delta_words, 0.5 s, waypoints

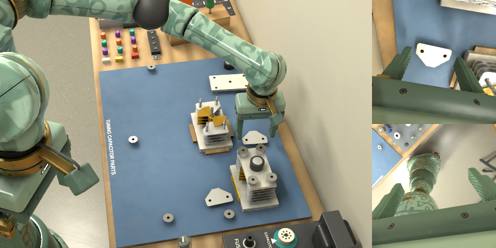R -178 556 362, 0 100 0, -30 0 -95, 110. L 173 960 865, 0 100 0, -100 0 -9, 73. Base. Camera 1864, 0 73 68, 100 0 0

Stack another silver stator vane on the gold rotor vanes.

R right 0 L down 19 tipaway 0 B500500500
